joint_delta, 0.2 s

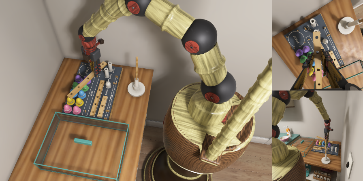R joints 11 33 32 75 1 40 -87, 663 -125 180, 0 1 -100, -97 25 0, 25. Torso joints 416. Base. Camera 147 593 1236, 19 -53 -83, -93 -35 1

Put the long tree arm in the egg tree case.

R497526502481496486411489 B500500500
